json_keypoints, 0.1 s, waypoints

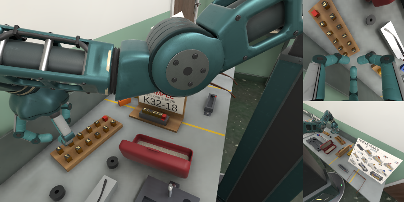R 464 -392 97, 0 0 -100, 77 64 0, 21, tips 0 -19 137, 16 9 137, -16 9 137. Base. Camera 497 -52 395, -57 -57 -59, -71 71 0
{"arm": {"points": [464.1, -391.7, 217.1, 447.8, -404.7, 97.1, 479.8, -378.4, 97.0], "thumb": [0.0, -19.2, 137.0], "index": [16.4, 9.5, 136.6], "middle": [-16.4, 9.5, 136.6]}, "base": [0.0, 0.0, 0.000]}

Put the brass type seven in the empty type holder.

{"arm": {"points": [465.4, -390.1, 192.9, 449.5, -403.7, 73.0, 481.4, -377.1, 72.9], "thumb": [0.0, -19.2, 137.1], "index": [16.3, 9.4, 136.6], "middle": [-16.6, 9.6, 136.8]}, "base": [-0.5, 0.0, 0.000]}
